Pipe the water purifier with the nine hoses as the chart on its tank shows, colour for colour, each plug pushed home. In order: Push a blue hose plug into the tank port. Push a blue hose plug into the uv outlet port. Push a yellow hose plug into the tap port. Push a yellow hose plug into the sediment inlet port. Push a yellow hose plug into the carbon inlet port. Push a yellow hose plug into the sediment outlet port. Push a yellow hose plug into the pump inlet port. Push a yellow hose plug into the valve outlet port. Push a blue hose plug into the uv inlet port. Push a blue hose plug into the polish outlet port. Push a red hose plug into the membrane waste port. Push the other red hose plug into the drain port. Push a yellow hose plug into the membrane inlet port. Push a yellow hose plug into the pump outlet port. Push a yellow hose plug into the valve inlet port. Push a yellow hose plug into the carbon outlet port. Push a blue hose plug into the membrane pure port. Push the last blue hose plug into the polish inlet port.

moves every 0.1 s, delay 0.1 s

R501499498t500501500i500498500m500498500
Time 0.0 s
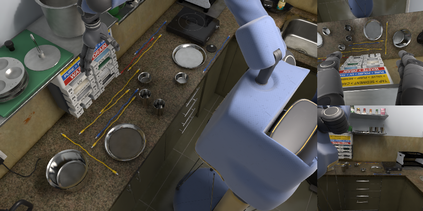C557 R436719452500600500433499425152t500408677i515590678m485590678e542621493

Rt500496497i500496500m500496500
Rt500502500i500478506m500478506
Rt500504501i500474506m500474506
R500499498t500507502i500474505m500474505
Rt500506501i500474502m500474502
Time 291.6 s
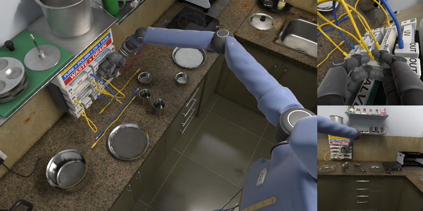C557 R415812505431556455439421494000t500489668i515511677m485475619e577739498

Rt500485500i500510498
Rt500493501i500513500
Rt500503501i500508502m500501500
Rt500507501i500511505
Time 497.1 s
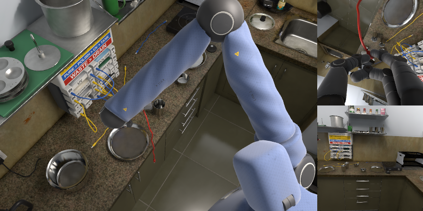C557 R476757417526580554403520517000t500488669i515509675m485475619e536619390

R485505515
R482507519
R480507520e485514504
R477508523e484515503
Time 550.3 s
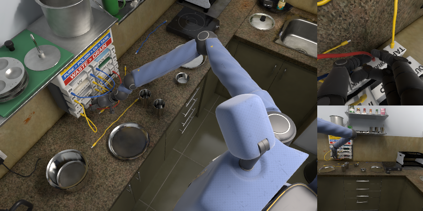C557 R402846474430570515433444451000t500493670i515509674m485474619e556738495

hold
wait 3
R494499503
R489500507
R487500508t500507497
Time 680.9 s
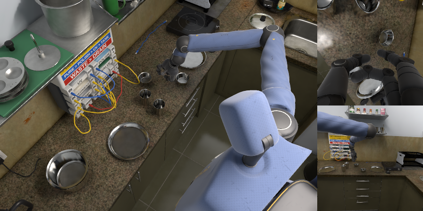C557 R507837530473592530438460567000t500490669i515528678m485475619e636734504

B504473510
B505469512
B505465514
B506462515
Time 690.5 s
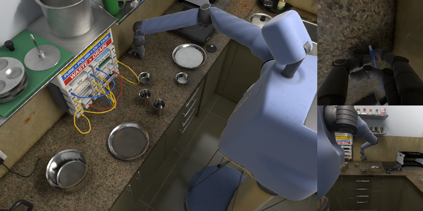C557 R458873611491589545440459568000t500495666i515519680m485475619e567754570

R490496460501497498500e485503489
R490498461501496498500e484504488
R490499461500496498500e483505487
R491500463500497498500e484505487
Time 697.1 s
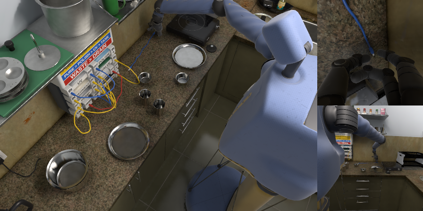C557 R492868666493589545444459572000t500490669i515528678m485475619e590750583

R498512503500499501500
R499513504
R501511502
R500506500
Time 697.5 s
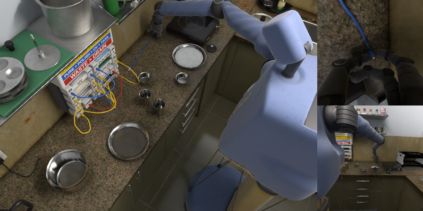C557 R490874668491589545444458571000t500490669i515528678m485475619e587754581

R501501499
Rt500501497
Rt500498497
Rt500495498
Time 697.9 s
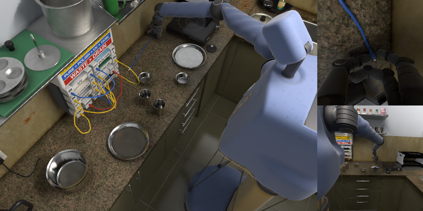C557 R491875668491589545444458571000t500492667i515528678m485475619e587755581

Rt500495498
Rt500498497
Rt500502497
R500497498t500506498
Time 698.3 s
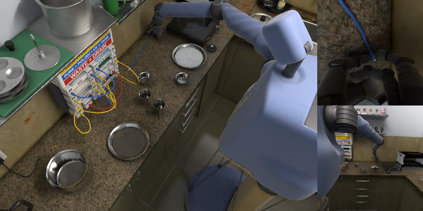C557 R491876668491589545444458571000t500489663i515528678m485475619e587755581

Rt500504502
Rt500500505
Rt500498506
Rt500497504
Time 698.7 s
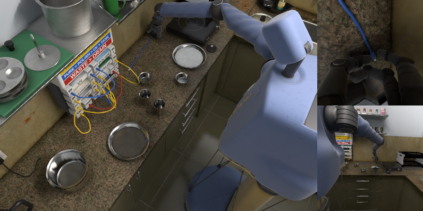C557 R490875668491589545444458571000t500492666i515528678m485475619e587755581

Rt500498503
Rt500499500i500483497
Rt500501497
Rt500500496i500483497
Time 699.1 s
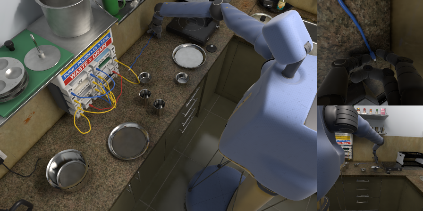C557 R490875668491589545444458571000t500491667i515518677m485475619e587755581

Rt500499497i500484497
Rt500501496i500484496
Rt500505495i500483495
Rt500509494
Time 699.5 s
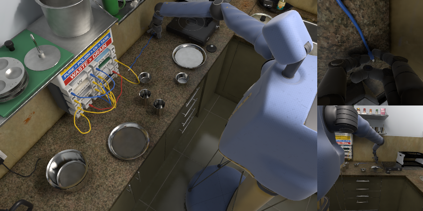C557 R490875668491589545444458571000t500488665i515513677m485475619e587754581

Rt500513494
Rt500517494
Rt500519493
Rt500520492
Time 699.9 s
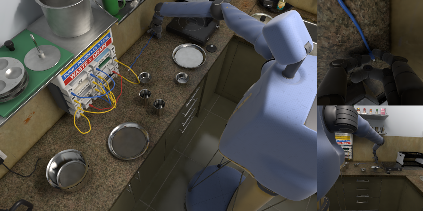C557 R490875668491589545444458571000t500492666i515516679m485475619e588754581

R501500499t500519491
Rt500516491
Rt500509493i500496498
Rt500503495i500501497
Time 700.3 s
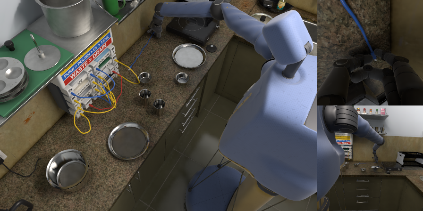C557 R491875668491589545444458571000t500497667i515521680m485475619e588754581

Rt500497497i500509497
Rt500491499i500510497
Rt500488500i500511498
Rt500494504i500502500
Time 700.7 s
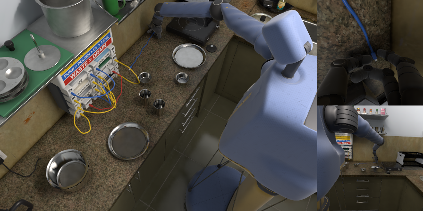C557 R490875668491589545444458571000t500490664i515531677m485475619e587754581

Rt500500504i500496501
Rt500504504
Rt500507501i500496501
Rt500502501
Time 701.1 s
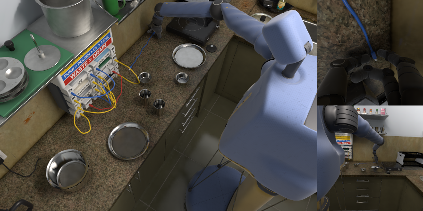C557 R491875668491589545444458571000t500491668i515528678m485475619e587754581

hold
Rt500498501i500499500
Rt500498500
Rt500499497
Rt500497497
Rt500500498
R500497498t500500501
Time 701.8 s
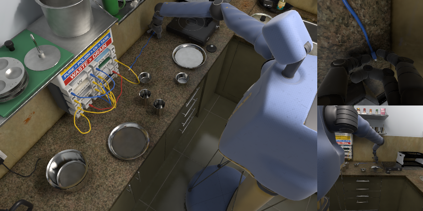C557 R491875668491589545444458571000t500490666i515527678m485475619e587754581

Rt500501503
Rt500500503
hold
Ri500487500
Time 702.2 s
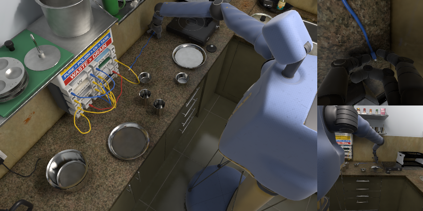C557 R490875668491589545444458571000t500490669i515527678m485475619e587754581

Rt500501499i500483497
Rt500502496i500482496
Rt500501497i500481493
Rt500503496i500480492
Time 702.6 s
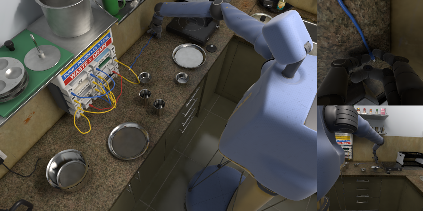C557 R490875668491589545444458571000t500489668i515514677m485475619e587754581

Rt500506495i500479491
Rt500509494i500479490
Rt500513492i500479489
Rt500517491i500479489
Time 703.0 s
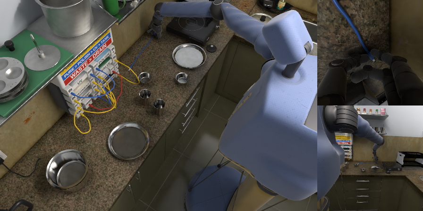C557 R490875668491589545444458571000t500487668i515509675m485475619e587754581

Rt500520489i500479489
Rt500523488
hold
hold
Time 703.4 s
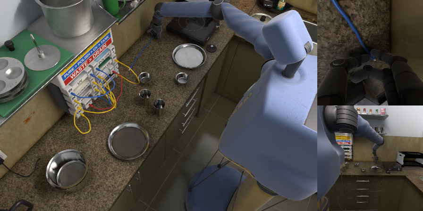C557 R490875668491589545444458571000t500490669i515511675m485475619e588754581

R501499499
R501498498
R502493497
R504486494
R510477489499499500500
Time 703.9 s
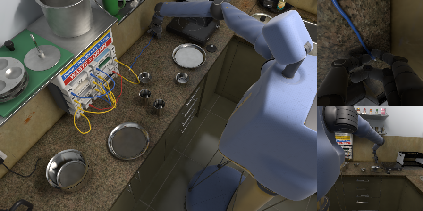C557 R491874668491589545444458571000t500491669i515512676m485475619e590753582

R516472484e523483512
R519469482498498500500
R520467479497498500500
R525463477497498500500
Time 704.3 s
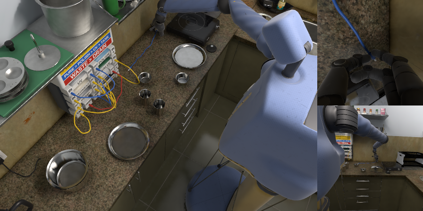C557 R497862662490589544442459571000t500491669i515512676m485475619e604744589

R527458474497498500500
R533454470496497500500e544478511
R536452467495497500500t500499500i500489497e546477509
R539452466495497500500t500500498i500483495e548478507
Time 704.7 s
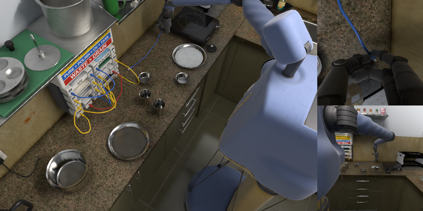C557 R509846651488591540440461570000t500491669i515512676m485475619e625735594

R540452465495497500500t500501496e550479505
R541454465495497500500t500503496i500482493
R540454465495496500500t500508495i500480490
R541455464495496500500t500513493i500480489
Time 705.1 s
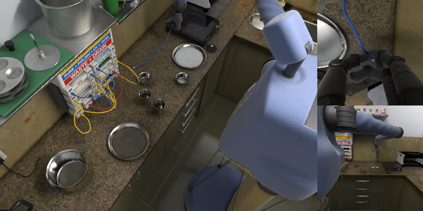C557 R526826636484593534437464569000t500484670i515505675m485475619e648726595

R541455464495496501500
R540455463494496501500e546487494
R540455463494495500500t500510498i500500498e545488492
R539455462493494501500t500518493i500500497e545489490
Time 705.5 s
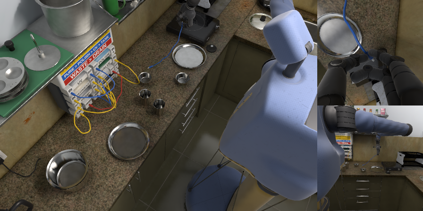C557 R542808621480594528434466567000t500484670i515504675m485475619e668721592

R537458463493494501500t500523489i500498496
R531464468493494501500t500521489i500491494
R524471472493494501500t500516490i500481491
R520475475493495502500t500511493i500481493
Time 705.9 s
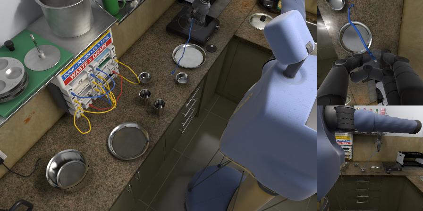C557 R557793607476595519429470563000t500493669i515515676m485475619e684719588

R521472471492493503500e532496488
R524467464490490504500e538496485
R523464458488486507500e540500482
R519468456486484509500
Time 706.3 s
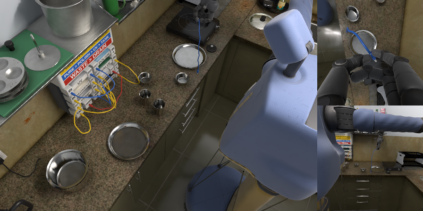C557 R566781594470595505423472558000t500492670i515513676m485475619e699718582

R511473459485483511500
R502479462484482513500
R493483465483480515500
R484486468483480518500
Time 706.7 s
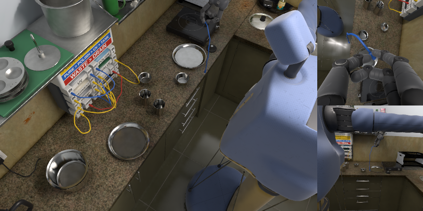C557 R569771577457587478415469543000t500492670i515513676m485475619e710720576

R474491475484481520500
R465496481484482522500
R457501487485484522500
R452504494487487522500
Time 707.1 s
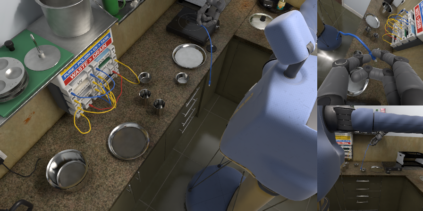C557 R557768567446566448416454528000t500492670i515513676m485475619e708721577

R445506499488489522500
R441507504489491522500
R437508509491492521500
R436508514492494519500e443508520
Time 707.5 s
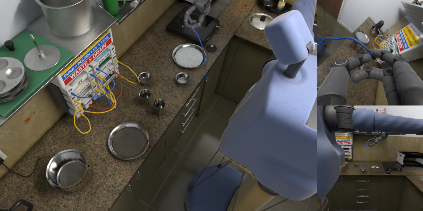C557 R534770567441539430428435524000t500492670i515513675m485475619e690723586

R438507515493496516500
R442506516494498514500
R451506514495499512500
R461505511496500510500
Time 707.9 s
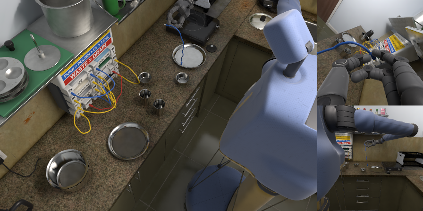C557 R508773574440520422441424526000t500492670i515513675m485475619e667729592

R468503509497500508500
R471502509497500506500
R476502507498500505500
R483501504e481509501
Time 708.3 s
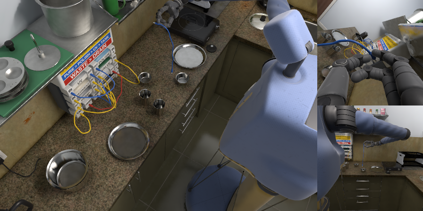C557 R495775578440510421449419529000t500492670i515513675m485475619e654735594

R491500502499501502500e488505501
R497498500e495504500
Re497505500
hold
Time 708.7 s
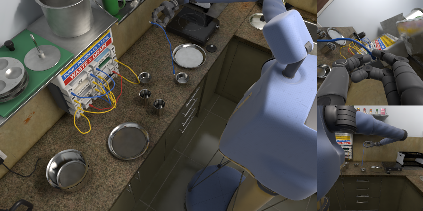C557 R491775580439507421451418530000t500492670i515513675m485475619e652736594

hold
hold
hold
hold
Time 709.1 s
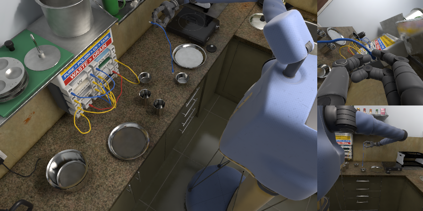C557 R491775580439507421451418530000t500492670i515513675m485475619e652736594

hold
hold
hold
hold
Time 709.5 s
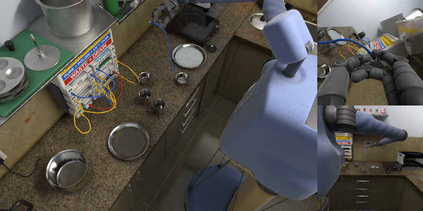C557 R491775580439507421451418530000t500492670i515513675m485475619e652736594

hold
hold
hold
hold
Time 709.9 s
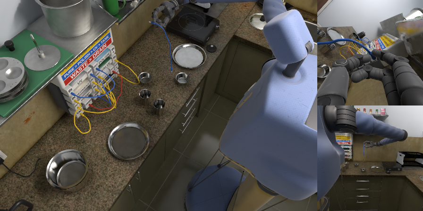C557 R491775580439507421451418530000t500492670i515513675m485475619e652736594

hold
hold
hold
hold
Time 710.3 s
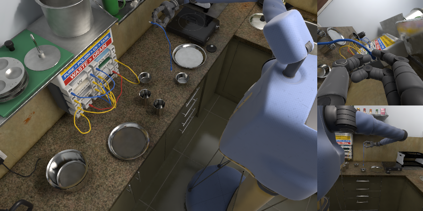C557 R491775580439507421451418530000t500492670i515513675m485475619e652736594

hold
hold
hold
hold
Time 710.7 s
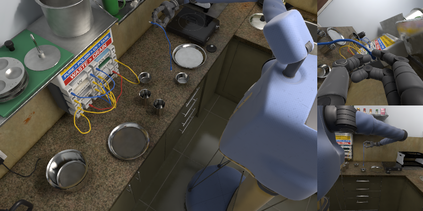C557 R491775580439507421451418530000t500492670i515513675m485475619e652736594

hold
hold
hold
hold
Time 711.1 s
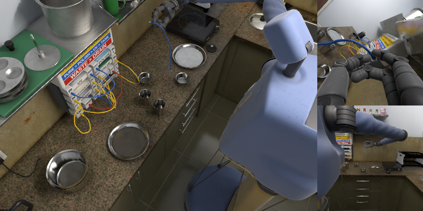C557 R491775580439507421451418530000t500492670i515513675m485475619e652736594

hold
hold
R500500502
R500504507
R501512513
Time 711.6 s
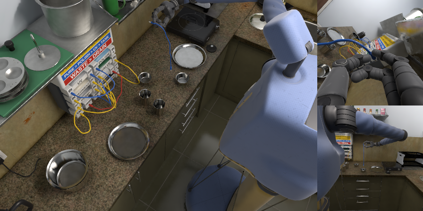C557 R491776581439507421451418530000t500492670i515513675m485475619e651737594

R500519515
R494527504500501499500
R486532489500503499500
R477528475500504499500
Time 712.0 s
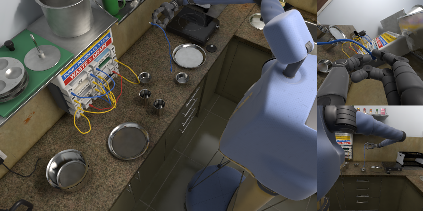C557 R490786585439508421451419531000t500492670i515513675m485475619e647741594

R471521466500505499500
R468517462501506499500e485514498
R469518462501507499500e486513498
R473521462500507499500e487517497
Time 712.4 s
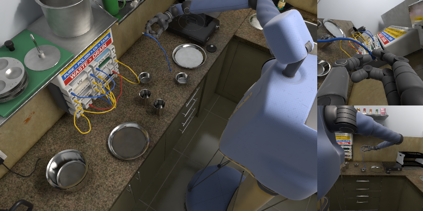C557 R477796572433508426452419534000t500492670i515513675m485475619e641747593

R476526462500506499500e486520496
R479529463500506500500e486522495
R481531464500505501500e486524494
R483533465500505501500e485525493
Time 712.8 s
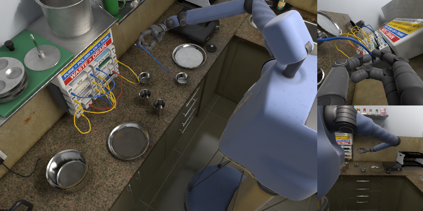C557 R467807557428509432455419538000t500492670i515513675m485475619e635755591

R482534464501505501500e483524493
R480533466501505501500
R477530468501504500500
R476524473500503500500
